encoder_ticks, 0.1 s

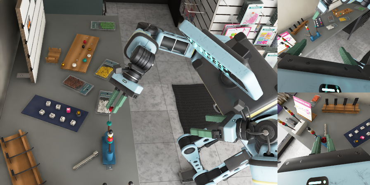R joints 141 21 -75 91 -105 73 39, 637 10 1008, 59 40 -70, 56 -83 -1, 19. L joints 115 61 -15 141 103 -85 17, 378 191 1072, 60 -62 -50, -79 -53 -30, 110. Torso joints 230. Base. Camera 830 684 1832, -27 -64 -72, -95 28 11
3649,2284,1195,3080,852,2878,2496,19,3359,2744,1880,3654,3217,1085,2243,110,230,0,0,2048

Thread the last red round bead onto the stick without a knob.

3645,2272,1192,3061,846,2872,2490,13,3359,2744,1880,3654,3217,1085,2243,110,230,0,0,2048
